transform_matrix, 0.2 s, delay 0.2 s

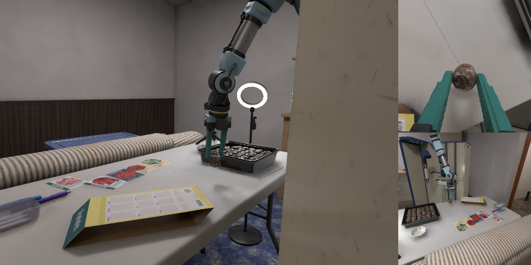R 383 -453 100, 3 -14 -99, -98 -20 0, 36. Camera 525 333 313, -11 -98 -17, -99 11 2
matrix: 0.201 -0.979 0.032 0.383 -0.969 -0.204 -0.139 -0.453 0.142 -0.003 -0.990 0.100; gripper: 0.036

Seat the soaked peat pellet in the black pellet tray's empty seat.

matrix: -0.085 -0.996 -0.009 0.359 -0.986 0.085 -0.142 -0.512 0.143 -0.003 -0.990 0.131; gripper: 0.034
